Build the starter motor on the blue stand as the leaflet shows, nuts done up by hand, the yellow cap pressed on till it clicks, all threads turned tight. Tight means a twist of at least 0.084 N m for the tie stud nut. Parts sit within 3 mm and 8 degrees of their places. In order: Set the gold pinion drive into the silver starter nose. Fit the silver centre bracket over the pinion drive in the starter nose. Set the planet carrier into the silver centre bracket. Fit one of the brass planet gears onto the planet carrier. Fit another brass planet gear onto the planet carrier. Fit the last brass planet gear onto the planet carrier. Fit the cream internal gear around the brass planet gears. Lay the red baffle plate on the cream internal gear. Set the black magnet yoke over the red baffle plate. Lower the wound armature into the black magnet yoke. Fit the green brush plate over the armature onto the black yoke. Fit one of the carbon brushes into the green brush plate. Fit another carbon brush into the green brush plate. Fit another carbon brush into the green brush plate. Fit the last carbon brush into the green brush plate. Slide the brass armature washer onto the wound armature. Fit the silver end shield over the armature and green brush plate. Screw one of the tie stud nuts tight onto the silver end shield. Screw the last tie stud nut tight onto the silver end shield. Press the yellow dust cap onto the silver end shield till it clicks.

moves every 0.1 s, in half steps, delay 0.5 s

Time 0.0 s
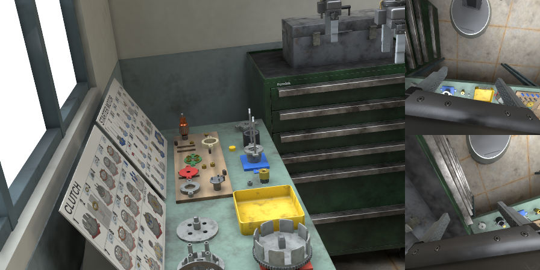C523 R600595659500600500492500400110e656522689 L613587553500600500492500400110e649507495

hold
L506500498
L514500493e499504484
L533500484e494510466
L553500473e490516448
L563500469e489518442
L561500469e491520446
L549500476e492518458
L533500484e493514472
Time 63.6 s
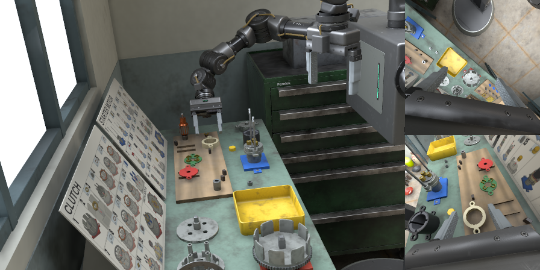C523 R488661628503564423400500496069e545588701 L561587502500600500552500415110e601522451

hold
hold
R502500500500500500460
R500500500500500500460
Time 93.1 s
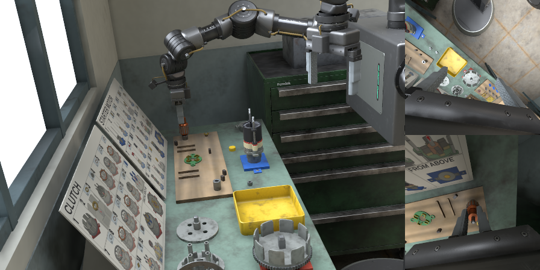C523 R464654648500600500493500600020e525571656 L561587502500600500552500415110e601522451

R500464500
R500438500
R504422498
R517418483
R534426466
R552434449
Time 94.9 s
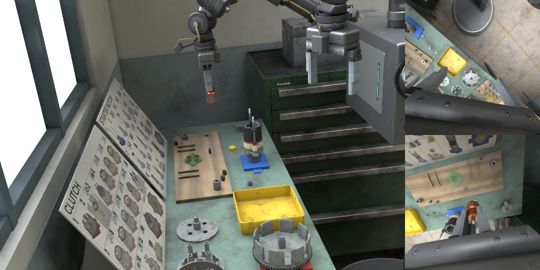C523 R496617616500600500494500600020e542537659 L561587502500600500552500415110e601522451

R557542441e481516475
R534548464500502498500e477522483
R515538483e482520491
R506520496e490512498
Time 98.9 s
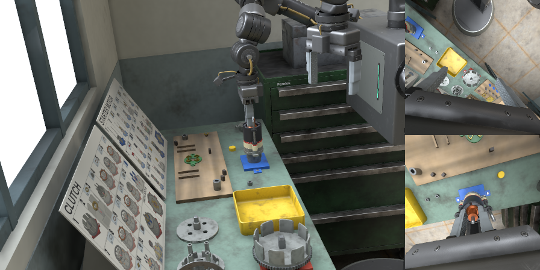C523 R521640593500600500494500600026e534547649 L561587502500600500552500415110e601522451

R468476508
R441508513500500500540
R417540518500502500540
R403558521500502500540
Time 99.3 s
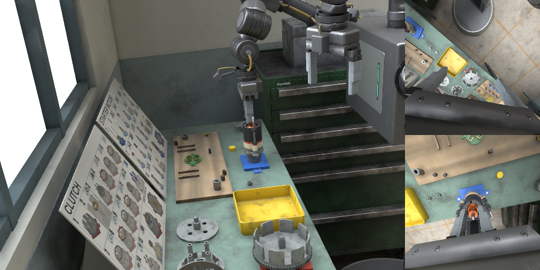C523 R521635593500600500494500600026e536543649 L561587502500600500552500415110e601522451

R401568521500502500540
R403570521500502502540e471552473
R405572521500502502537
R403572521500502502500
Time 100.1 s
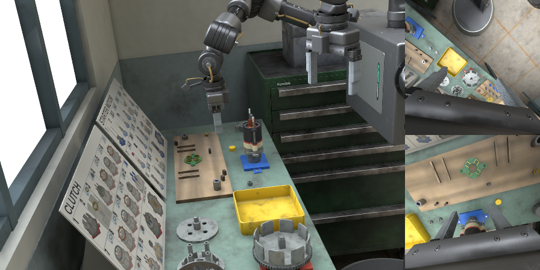C523 R491648598501600500496500600083e529555643 L561587502500600500552500415110e601522451

R482516503
hold
hold
hold
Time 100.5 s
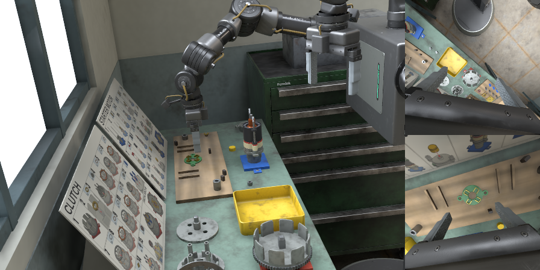C523 R476660602501600500497500600100e524569636 L561587502500600500552500415110e601522451

hold
hold
hold
R500508500
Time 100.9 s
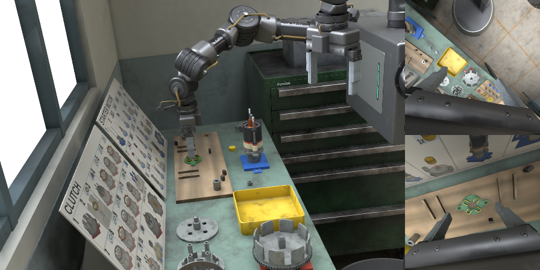C523 R473662602500600500497500600100e523573635 L561587502500600500552500415110e601522451

R500520500500502500500
R500536500
R500542500
R502538500
R500524500
R500512500
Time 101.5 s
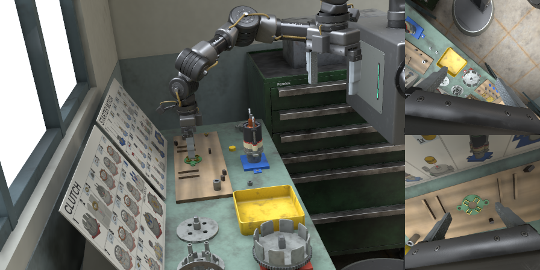C523 R473664602500600500498500600100e523574635 L561587502500600500552500415110e601522451

hold
hold
R500498500500500502460
R500498500500500502460
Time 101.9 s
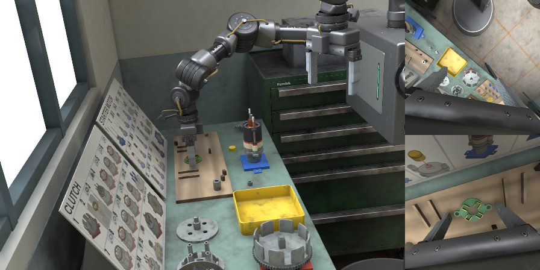C523 R473671602501600500498500600100e522579635 L561587502500600500552500415110e601522451

R500500500500500500460
R502500500500500500490
R502500500500500500490
R500500500500500500490
hold
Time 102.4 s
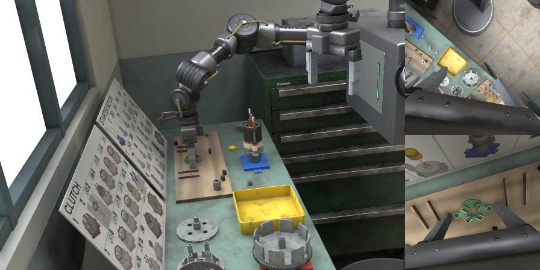C523 R473671602500600500498500600090e522579635 L561587502500600500552500415110e601522451

hold
hold
hold
hold
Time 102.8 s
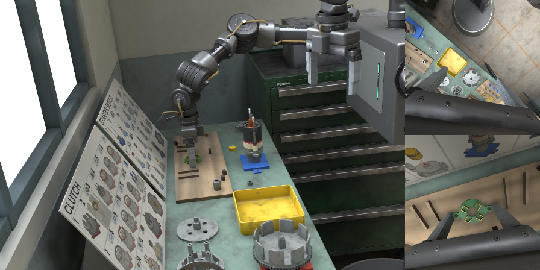C523 R473671602500600500498500600089e522579635 L561587502500600500552500415110e601522451

R502484500
R506464500
R520434497
R538414492
R558402489
R571406487500498498500
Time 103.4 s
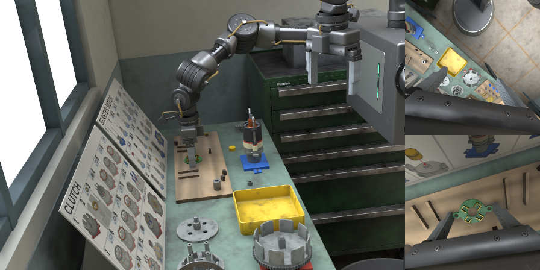C523 R473671602500600500498500600089e522578635 L561587502500600500552500415110e601522451

R579410486
R583416484500498498500
R589420482500498498500e535426526
R593424481500498498500e541422520
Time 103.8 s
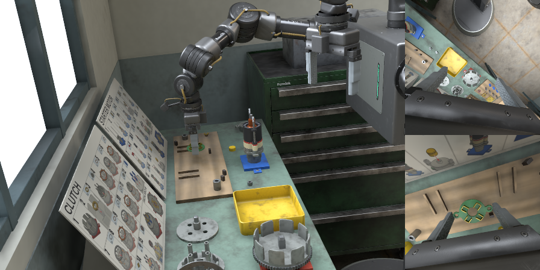C523 R480655601499600500498500600089e524567640 L561587502500600500552500415110e601522451

R599430479500498498500e541428518
R601442479e535448518
R595460481500498498500e525464515
R583480484e516478509
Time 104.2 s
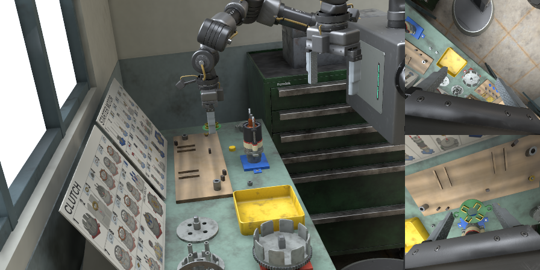C523 R496639598499600500497500600089e530554647 L561587502500600500552500415110e601522451

R556502489
R530518493
R512518497
hold
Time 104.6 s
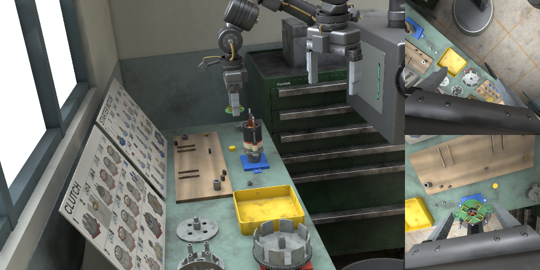C523 R515627594499600500495500600089e537542651 L561587502500600500552500415110e601522451

hold
hold
hold
hold
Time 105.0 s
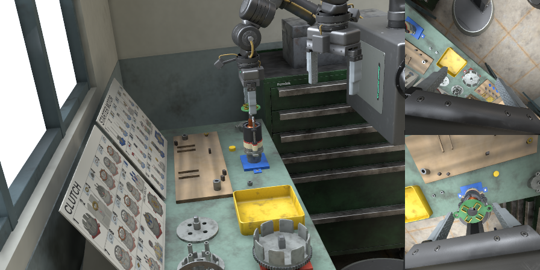C523 R523629593500600500495500600089e537542651 L561587502500600500552500415110e601522451

hold
R498506500
R498512500
R498516500
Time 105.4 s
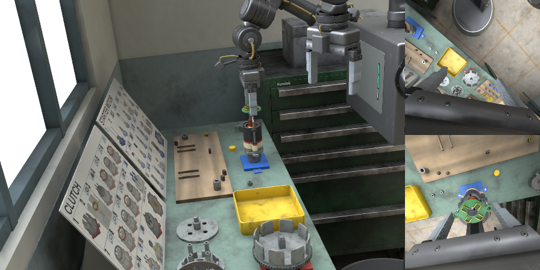C523 R523629593500600500495500600089e537542651 L561587502500600500552500415110e601522451

R500520500500500502500
R500528500
R500534500
R500534500
R500530500
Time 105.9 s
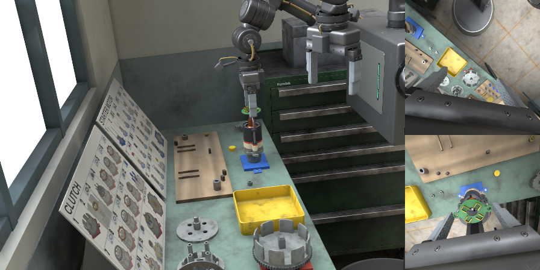C523 R522631593500600500495500600089e536543651 L561587502500600500552500415110e601522451

R500524500
R502520500
hold
R500504500
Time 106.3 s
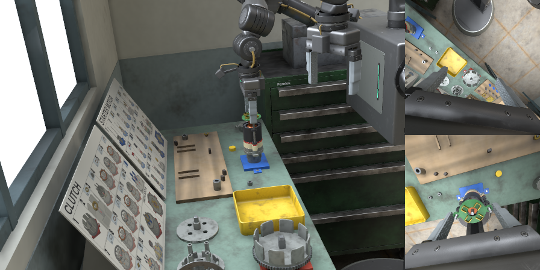C523 R522637593499600500495500600089e534547650 L561587502500600500552500415110e601522451

hold
hold
hold
R500500500500500500510
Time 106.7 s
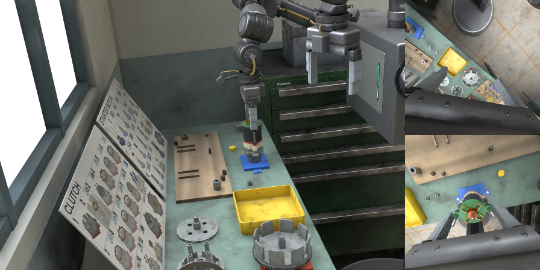C523 R522641593499600500495500600089e532550650 L561587502500600500552500415110e601522451

R500500500500500500506
hold
hold
hold
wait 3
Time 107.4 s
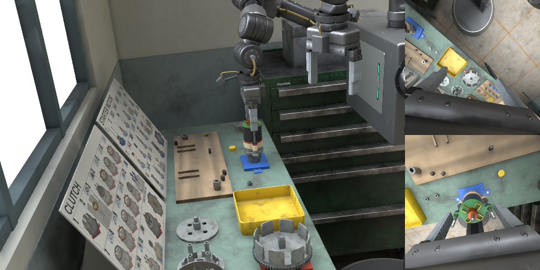C523 R522641593499600500495500600099e532550650 L561587502500600500552500415110e601522451

R500488500
R498478502
R480474507500502500500
R459484514500506500500
R431494525500516500500
R410504536500526500460e494512508
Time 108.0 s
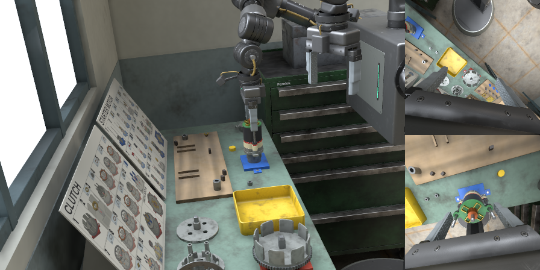C523 R522640593499600500495500600095e532550650 L561587502500600500552500415110e601522451

R400514545500536500460e490520506
R400518549500540500460e488524503
R402524551500544500460
R402526553500544500460
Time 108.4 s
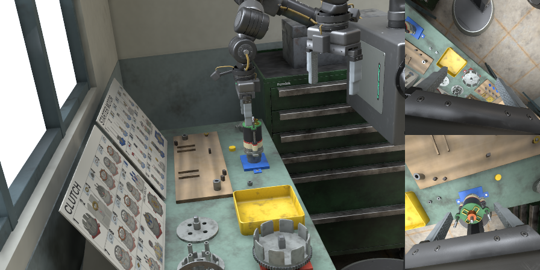C523 R515637595499600500500500600095e533549651 L561587502500600500552500415110e601522451

R407532555500542502463
R409536558500542502500
R415540562500542502500
R419544566500544500500
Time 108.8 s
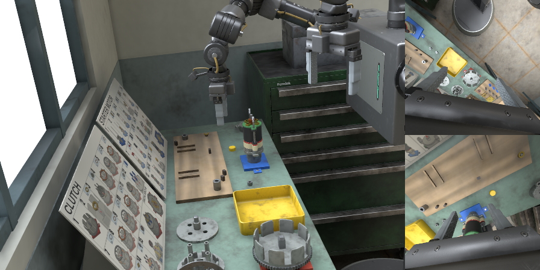C523 R495640604500600500526500597056e531553652 L561587502500600500552500415110e601522451

R423548568500544502500
R427550570500542502500
R439548567502538502500
R453544558502532500500
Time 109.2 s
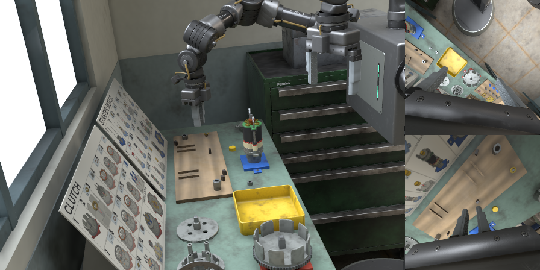C523 R477646615500600500552500585019e527562650 L561587502500600500552500415110e601522451

R468534542500524500500
R481522527500516502500
R491510512
hold
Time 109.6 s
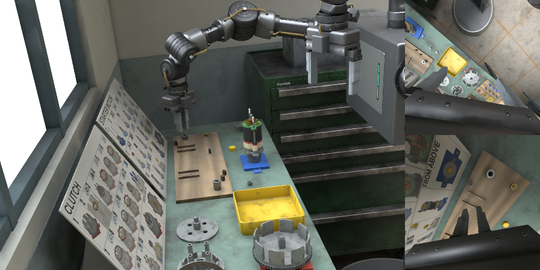C523 R463656628500600500574500567019e523574645 L561587502500600500552500415110e601522451

hold
hold
hold
hold
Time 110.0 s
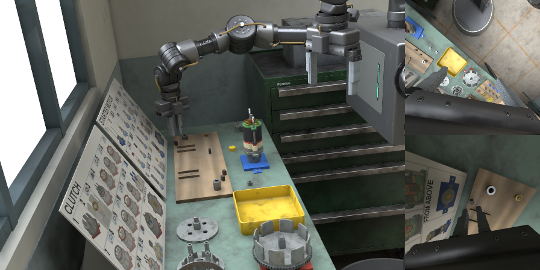C523 R459661635500600500582500557019e521581641 L561587502500600500552500415110e601522451

hold
R500508500
R500520500500498500500
R500534500500496500500
R500540500500496500500
